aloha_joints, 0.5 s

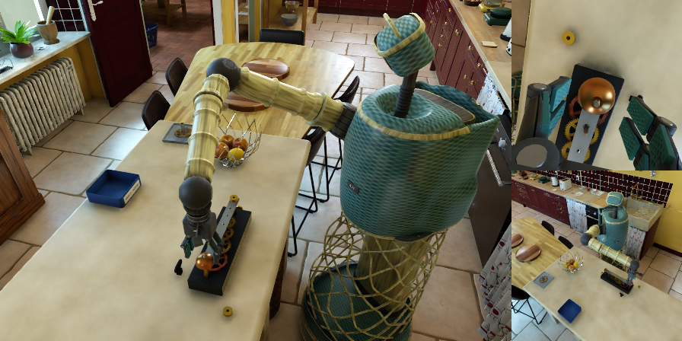R joints 119 20 61 91 118 74 13, 777 17 168, 0 0 -100, 73 -68 0, 76. Torso joints 643. Base. Camera 990 737 1037, -38 -70 -61, -88 48 0
[2.078, 0.352, 1.073, 1.590, 2.061, 1.286, 0.225, 0.68, 0.643, 0.000, 0.000, 0.000]

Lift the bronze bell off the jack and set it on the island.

[2.049, 0.349, 1.054, 1.602, 2.033, 1.247, 0.237, 0.68, 0.643, 0.000, 0.000, 0.000]
